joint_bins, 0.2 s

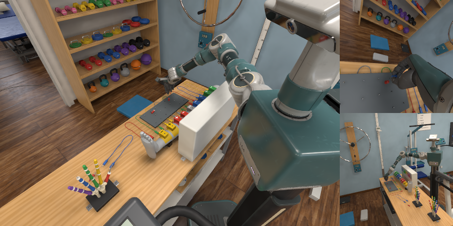R joints 58 96 -101 76 53 -35 91, 297 -736 849, 0 -1 -100, 24 -97 1, 3, tips 15 37 124, 21 55 125, 4 55 126, -12 49 122, -27 50 109. Torso joints 748. Base. Camera 340 265 1577, -4 -73 -68, -100 6 -1

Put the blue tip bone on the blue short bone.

131 134 138 159 108 108 137 1 128 130 127 128 127 128 128 128 128 128 128 128 128 128 128 128 128 128 128
